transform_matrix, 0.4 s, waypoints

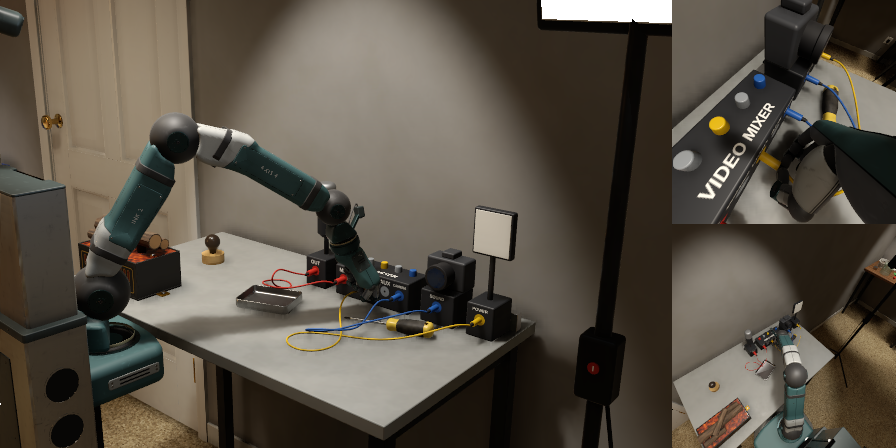R 559 -245 31, 31 47 -83, 5 -88 -48, 0, tips 18 38 105, 19 53 107, 6 45 63. Camera -637 -1293 669, 70 66 -28, 69 -73 1
matrix: 0.951 0.046 0.307 0.559 -0.108 -0.878 0.466 -0.245 0.291 -0.476 -0.830 0.031; gripper: 0.000; thumb: 0.018 0.038 0.105; index: 0.019 0.053 0.107; middle: 0.006 0.045 0.063

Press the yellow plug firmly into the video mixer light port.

matrix: 0.953 0.055 0.297 0.560 -0.095 -0.879 0.468 -0.247 0.287 -0.474 -0.832 0.031; gripper: 0.011; thumb: 0.018 0.028 0.107; index: 0.017 0.066 0.108; middle: 0.006 0.045 0.072
